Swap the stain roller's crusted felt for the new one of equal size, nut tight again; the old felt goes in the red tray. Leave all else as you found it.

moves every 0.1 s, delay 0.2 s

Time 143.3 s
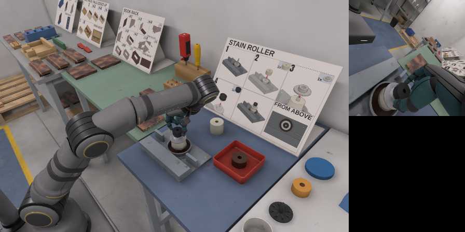C537 R490631410500600500424500565025t513514605i513565606m505536562e444586357

R500499500500503500500t500499500i500494500
R500499501500508500500t500499500i500494500
R500499501500525500500t500501500i500498500
R501500500500544500500t501518496i501486496m500500499
R501500500500558500500t504532489i504473488m501500497
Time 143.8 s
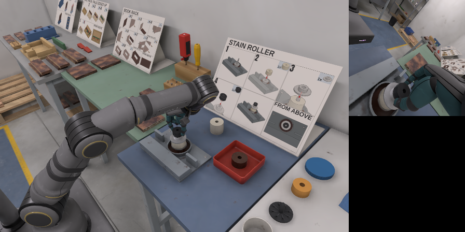C537 R490631410500600500426500568020t512515605i513559606m505536562e444585356

R501500499500563500500t506541482i506464481
R501499499500565500500m500500497
R501499499500565500500t505540482m500500497
R500499499500565499500
R500499499500565499500m500500497
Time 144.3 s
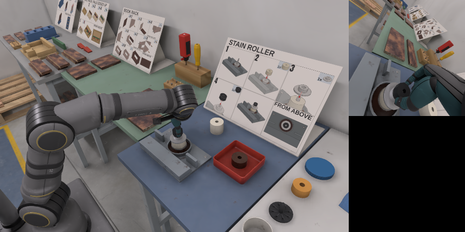C537 R490631410499600499493501600017t512518604i513557605m506536559e425573352

R500499499500562499500
R500499500500558499500
R501499500500550499500t507538483i506463481m500500498
R501499500500542499500
R500499500500536499500
